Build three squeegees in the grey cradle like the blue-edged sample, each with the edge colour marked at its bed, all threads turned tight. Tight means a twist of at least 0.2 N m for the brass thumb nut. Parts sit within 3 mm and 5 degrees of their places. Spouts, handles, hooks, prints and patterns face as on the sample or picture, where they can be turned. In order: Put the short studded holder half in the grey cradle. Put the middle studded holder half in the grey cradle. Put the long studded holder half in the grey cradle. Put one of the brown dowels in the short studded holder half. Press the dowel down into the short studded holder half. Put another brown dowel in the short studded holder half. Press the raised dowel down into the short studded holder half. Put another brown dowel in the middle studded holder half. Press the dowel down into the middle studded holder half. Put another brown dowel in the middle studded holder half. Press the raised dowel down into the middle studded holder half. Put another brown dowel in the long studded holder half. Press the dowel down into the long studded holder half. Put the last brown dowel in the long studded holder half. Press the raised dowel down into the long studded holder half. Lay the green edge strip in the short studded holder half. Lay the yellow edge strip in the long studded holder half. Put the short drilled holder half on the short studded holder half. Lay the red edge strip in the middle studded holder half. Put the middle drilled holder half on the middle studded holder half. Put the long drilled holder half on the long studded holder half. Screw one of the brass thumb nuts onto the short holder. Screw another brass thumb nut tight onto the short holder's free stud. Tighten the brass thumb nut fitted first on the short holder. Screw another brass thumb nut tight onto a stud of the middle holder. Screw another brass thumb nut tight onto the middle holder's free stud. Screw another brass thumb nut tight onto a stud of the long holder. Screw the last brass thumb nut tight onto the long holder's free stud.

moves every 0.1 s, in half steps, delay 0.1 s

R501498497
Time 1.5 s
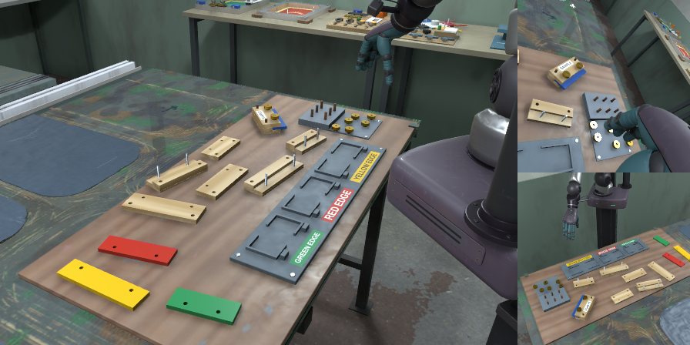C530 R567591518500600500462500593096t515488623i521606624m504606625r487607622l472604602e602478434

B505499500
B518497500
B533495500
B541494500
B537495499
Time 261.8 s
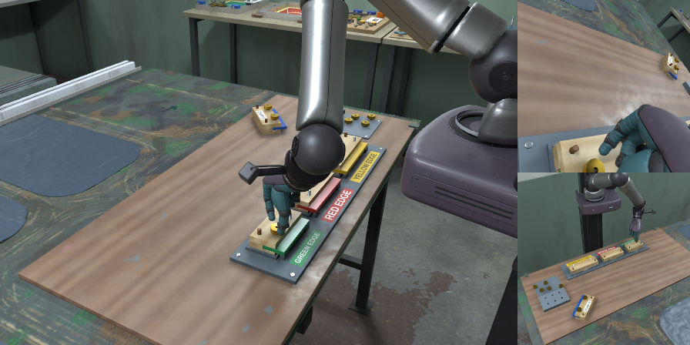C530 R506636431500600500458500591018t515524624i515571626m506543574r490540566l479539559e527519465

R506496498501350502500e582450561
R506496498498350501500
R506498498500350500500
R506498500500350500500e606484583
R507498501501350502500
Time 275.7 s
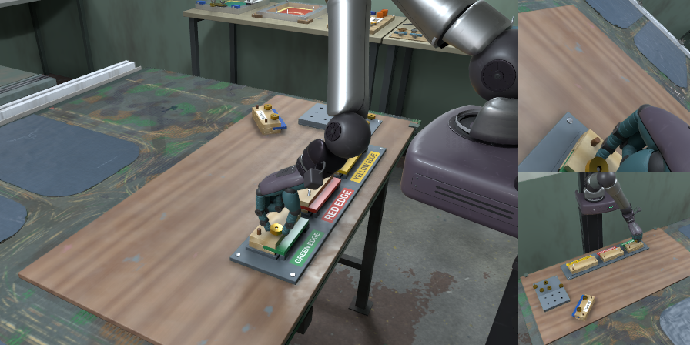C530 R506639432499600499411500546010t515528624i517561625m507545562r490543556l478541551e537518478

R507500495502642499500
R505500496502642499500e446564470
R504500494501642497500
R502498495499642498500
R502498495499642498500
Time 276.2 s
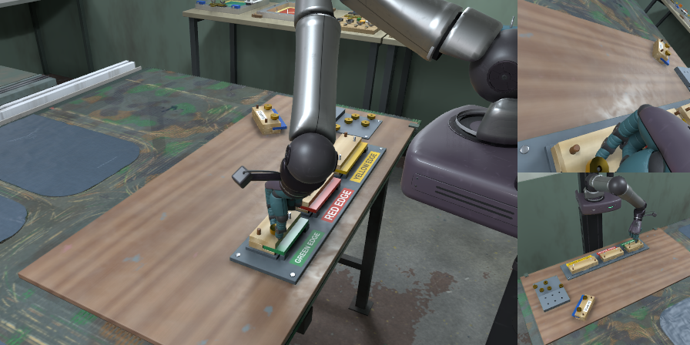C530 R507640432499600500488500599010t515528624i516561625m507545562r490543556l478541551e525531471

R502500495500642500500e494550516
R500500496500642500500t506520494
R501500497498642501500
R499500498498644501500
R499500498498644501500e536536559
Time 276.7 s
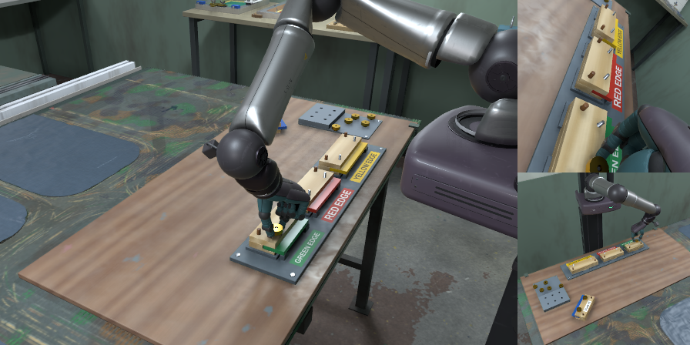C530 R507640431499600501575500566010t515528624i516561625m507545562r490543556l478541551e524540473

R500500500498644501500
R500500500498644501500
R498500501498642501500
R498500501498644501500
R498500501498644501500
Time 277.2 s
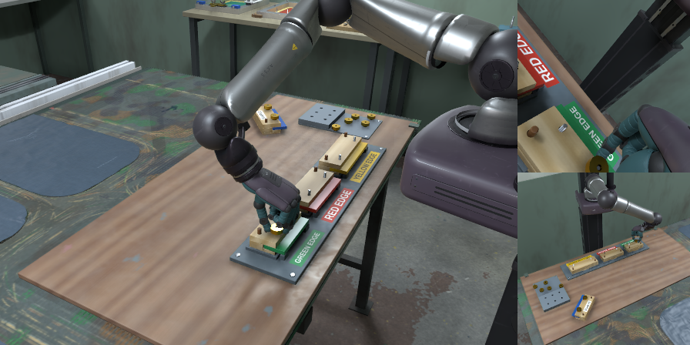C530 R507640431499600501597501474010t516529624i516562625m507545562r490543556l478541551e533545486

R500500500496644502500
R500500500496644502500
R501498502496620502500
R501498502498578501500e565490536
hold
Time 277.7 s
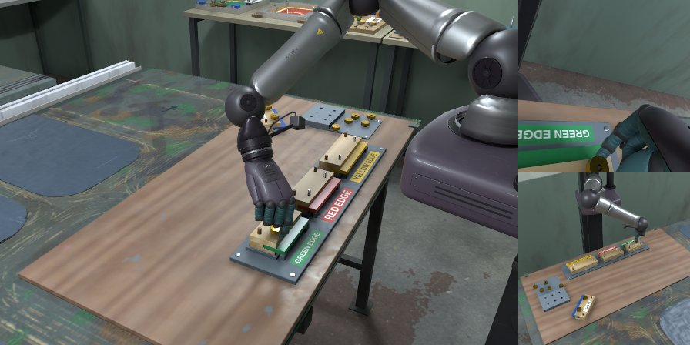C530 R507640431500600501537501407010t516529624i516562625m507545562r490543556l478541551e551542500

hold
Rt505517494
hold
Rt503513496i501487496
R502500499t500504499i500495499
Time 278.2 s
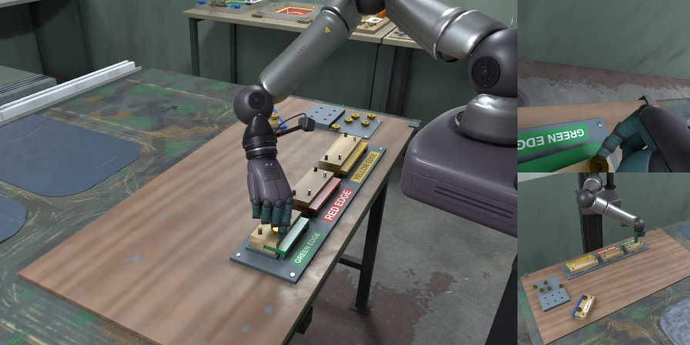C530 R507640431500600500528500404009t517529624i516563625m507545562r490543556l478541551e555542503

R502500499501496502500t499499500i500501500
R502498499501492502500t500497500i501503500
R502496499500480500500t500495500i501505500
R502488499500440500500t500495500i500506499m500499505r500498504l500500503
R500482500500398500500i499504500m500498507l500499503
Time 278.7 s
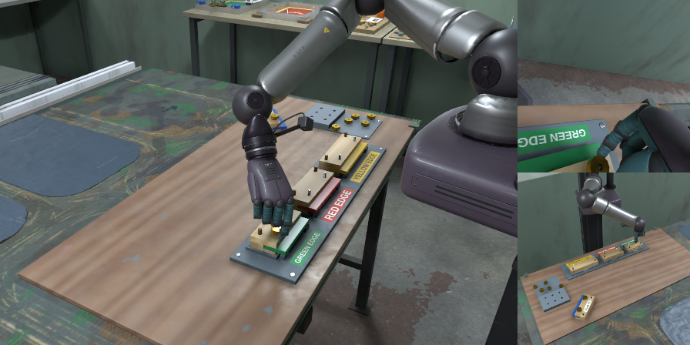C530 R507639431500600500534500406016t516525624i516567626m507545562r490543556l478541551e554542502

R501480497500366500500t499499500m500498508r500498507l501498506
R499484498500350500500m499500506r500499504l500499503
R501488497502344499500m499501505l500500503
R502494499502342499500m500500502r500500502l500500502
R502496499502342499500m500500502
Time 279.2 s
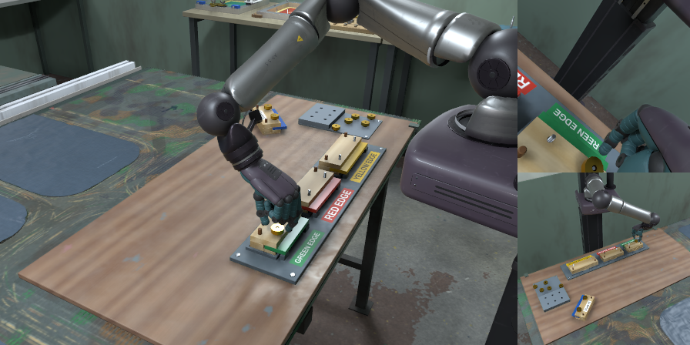C530 R507637431499600500596501470019t515523624i515571626m506543573r490541563l478540557e538544491

R502498499502342499500r500500502l500500502
R502498499504342498500r500500502e450476432
R502498499504342498500l501500501
R502498499504344498500
R502496499502344499500
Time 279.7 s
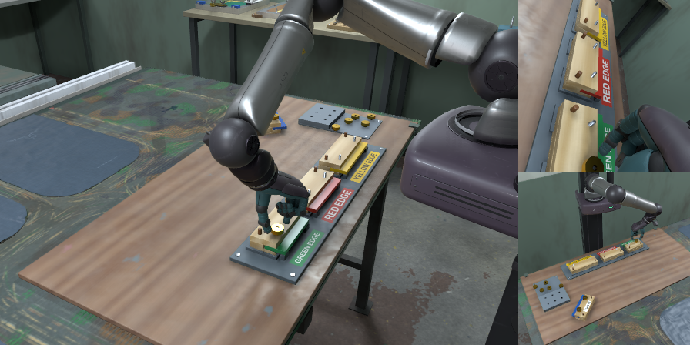C530 R507637431499600500571501571019t515523624i515571626m506543574r490541566l479540559e525540476

R502498499502344499500l500499500e501452482
R502498499502344499500
R504498498502344499500
R504498498500344500500e545438518
R504496498500342500500
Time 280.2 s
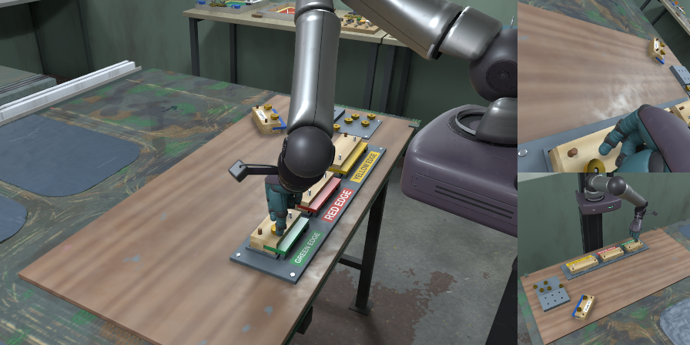C530 R506637431500600500471500596019t515523624i515571626m506543574r490541566l479539559e526530472

R504496498501342502500e580434551
R506496498501342502500
R507498497501344502500e609440563
R507498497500344500500e615448562
R508498499500344500500e612464561
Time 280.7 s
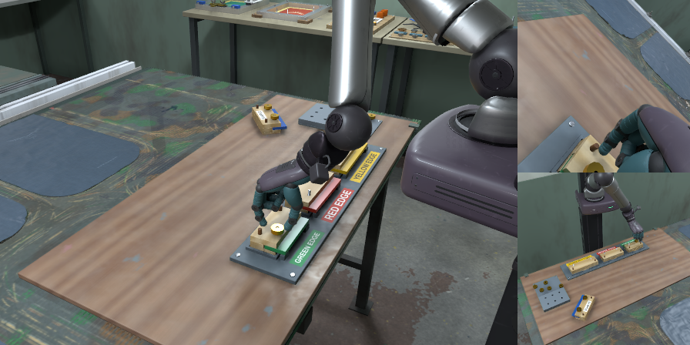C530 R506636431500600500402500519019t515523624i515571626m506543574r490541566l479539559e541517481

R507498501500342500500e598486559
R507500506500342500500
R506500510500342500500
R505500511500344500500
R505500511500344500500e489570537
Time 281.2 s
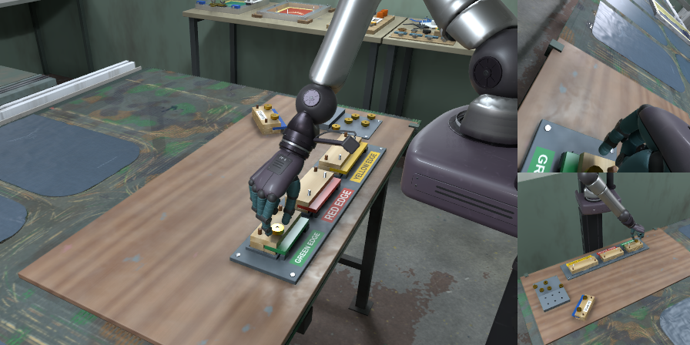C530 R507636429500600500438500421019t515523624i515571626m506543574r490541566l479539559e558514492

R502498510500346500500e455570512
R500498506500344500500e426564490
R499496503499344498500
R498496501501344497500
R498498501501344497500
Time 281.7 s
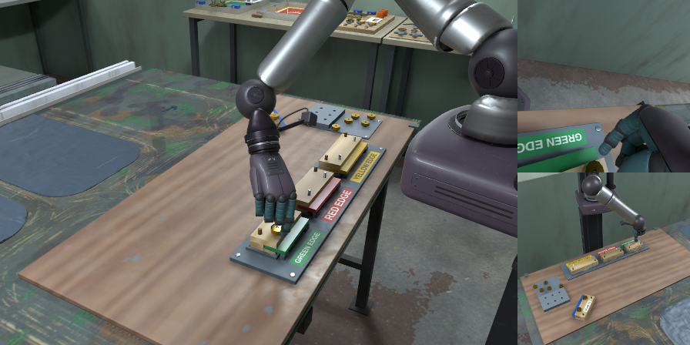C530 R508637431499600500540501409019t515523624i515571626m506543574r490541566l479539559e550527494

R498502501501344497500
R497506499501344497500
R497512499501346497500
R497518499502354499500
R499514498502392499500
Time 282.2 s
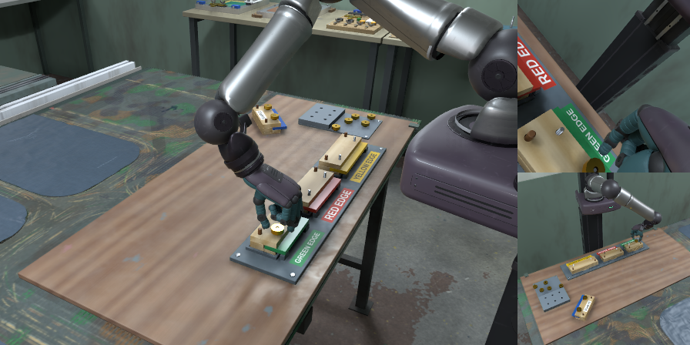C530 R507638431499600500600501493019t515523624i515571626m506543574r490541566l479539559e531532480

hold
hold
hold
hold
hold
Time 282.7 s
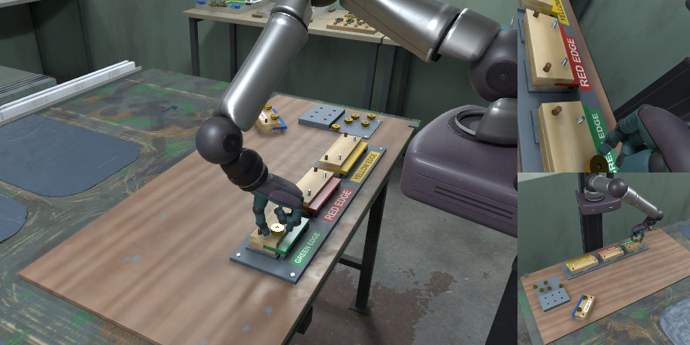C530 R507640431500600500596500529018t515523624i515571626m506543574r490541566l479539559e525533472

R502500499500500500500
Rt500503501i500494500
hold
R502498499t500504500i500494499
Rt500505500i500494500
Rt500505500i500499500
Rt500505500
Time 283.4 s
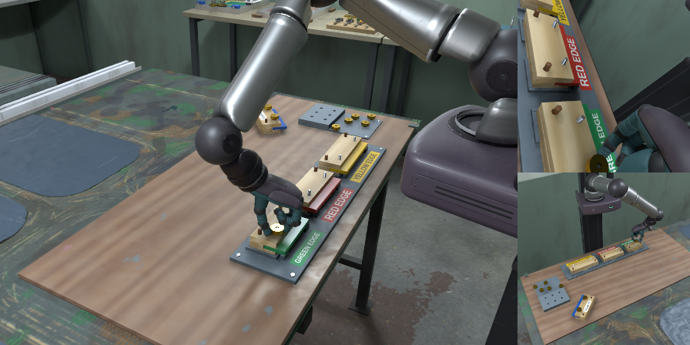C530 R507640431500600500596500529011t515528625i515565626m506543574r490541566l479539559e525533472

Rt500506498i501492498
Rt501512496i502485495m500500497r500500497l501501498
R503500501500508500500t501517494i503479493e504506509
R503500501500546500500m500500497r500500497l501500497e516510528
R503498501500590500500t501518494m500500497r500500497l500500498
R503498501500624500500m500500497l500500498
R501498502500642500500t503519494m500500497r500500497l500500498
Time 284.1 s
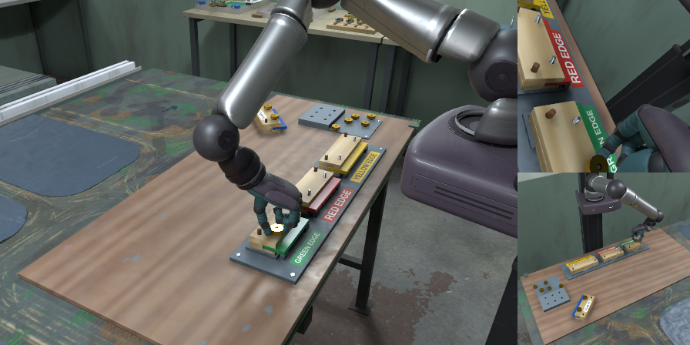C530 R507640431500600500600500510009t514529624i515562625m506543571r490541562l479539556e527534475

R503498501498648501500e581498585
R503498501498650501500i503483494m500500497r500500497l500501498
R503498501498650501500
R501498502498650501500t505519494m500500497r499501498l500501498
R501498502498650501500
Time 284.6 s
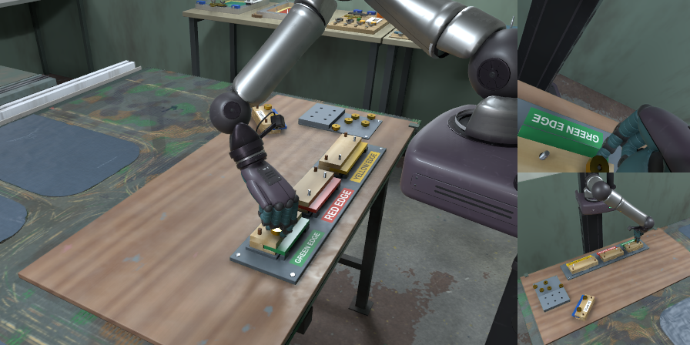C530 R507640431500600501563501422009t513529624i516562625m506544566r491541558l479540553e541532491

R503498501498650501500m500501498r500501498l500501498
R503498501498650501500
R503498501498650501500
R502498499498650501500m500501499r499502499
R502498499499650503500
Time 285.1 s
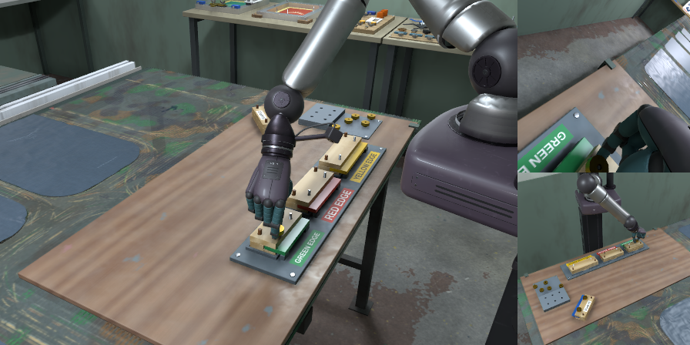C530 R506640431500600500465500406009t514529624i516562625m507545564r490542556l478541551e557523497

R504498498501650502500e452462448
R504498500501652502500
R505500502502650499500t507521494i502486495
R505500502502650499500e399540445
R505500502504650498500
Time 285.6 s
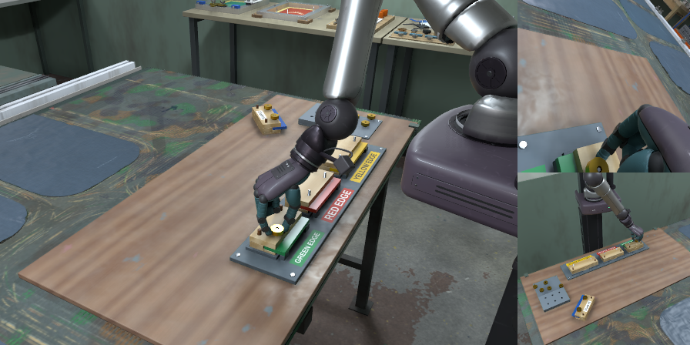C530 R506640431500600498402500483011t512527624i516560625m507545563r490543555l478542551e549516488

R507500501504650498500e395570440
R506500500504648498500
R507500497504648498500e418580450
R505500496504648498500e432578457
R504500494504650498500
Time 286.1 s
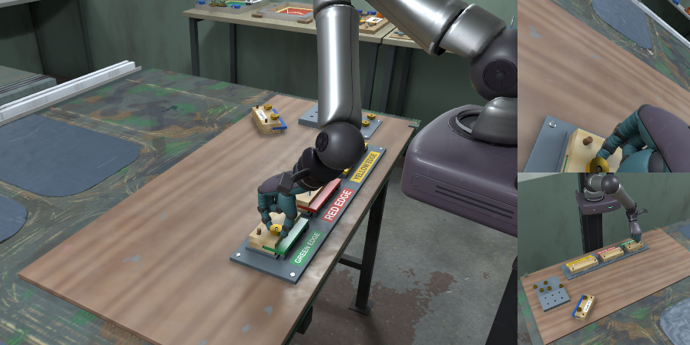C530 R506640432499600499434501576010t514528624i516561625m507545563r490543555l478542551e531528477

R504500494502650499500
R504500494502646499500t508521494e477566497
R502500495499626498500
R502500495499604498500
R501500497500580500500
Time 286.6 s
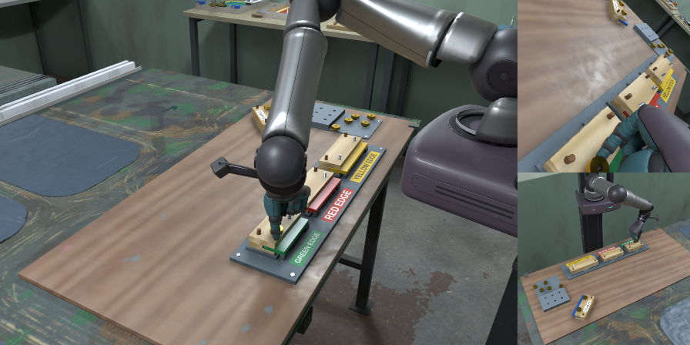C530 R507640431499600500528500596010t514529624i516562625m507545563r490543555l478542551e524541474

R501500497500562500500
R500500500500540500500
hold
R500500500498510501500
Rt510519494
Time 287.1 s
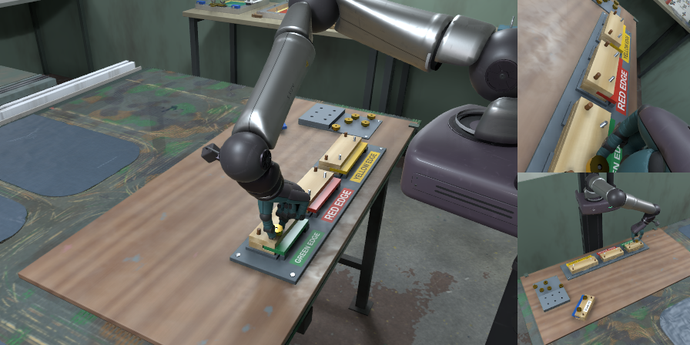C530 R507640431500600501564499577009t514529624i516563625m507545563r490543555l478542551e524545476

hold
hold
Rt509530488i504473489m500499501r500500501l500500501
Rt510543477i508461478
R502500499500510500500i508460477
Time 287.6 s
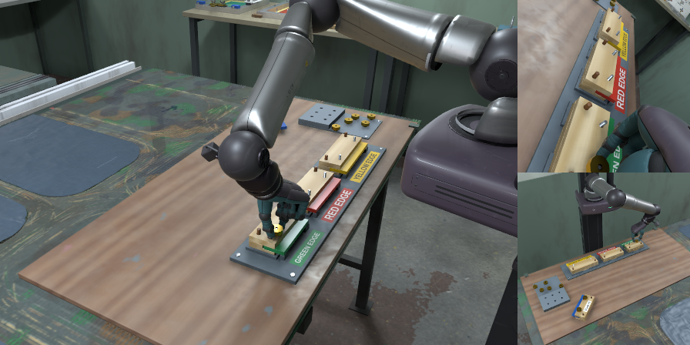C530 R507640431500600500565500576009t515530624i516563625m507545563r490543556l478542551e524545476

R502500499500530500500t510543477m500500499l501500499
R502500499500548500500m500501499r500500499
R503500501498558501500
R503500501498558501500e517518525
R503500501498554501500
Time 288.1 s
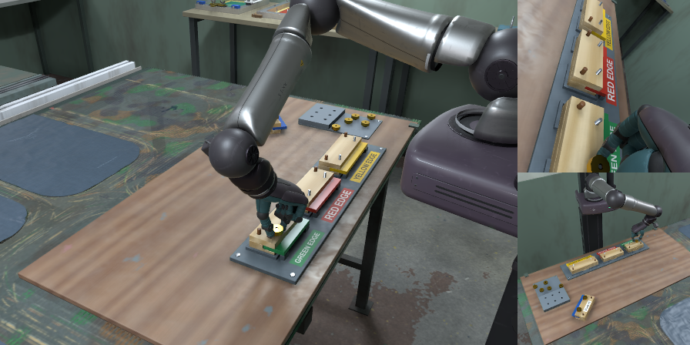C530 R507640431500600501579500561008t514531624i516563625m507545563r490543556l478542551e525547477

R502500499500550500500
R502500499500546500500
R502500499500546500500t513543476
R502500499499544503500
R504500498499540503500
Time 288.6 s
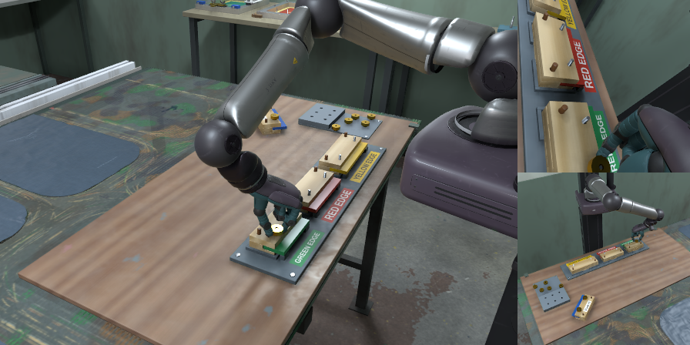C530 R507640431500600501595499531008t511531624i516563625m507545563r490543556l478542551e528549481

R502500499498532501500
R502500499498524501500t516543476
R502500499498518501500
R502500499500516500500e510512513
R502500499500516500500
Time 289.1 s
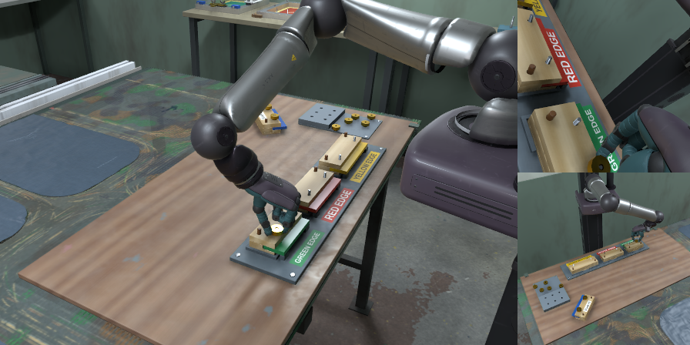C530 R507640431500600500599500511008t511531624i516563625m507545563r490543556l478542551e530550484

R502500499501516502500
R502500499499516503500t517543476i508460477
R502498499500498500500
hold
Rt518543475
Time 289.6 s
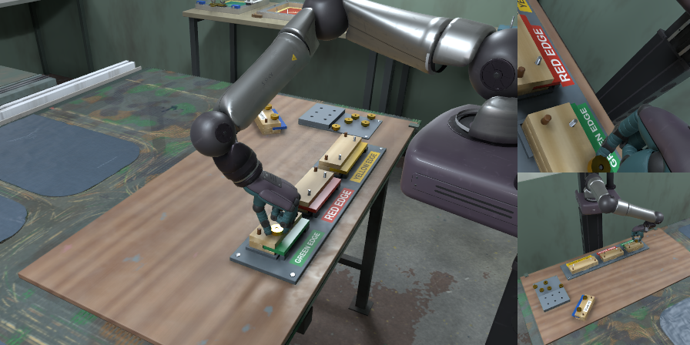C530 R507640431500600501600500503008t511531624i516563625m507545563r490543556l478542551e531551486

hold
R503498501
Rt513532486i505469486
Rt504510497i501490497
Rt500499500i500501500
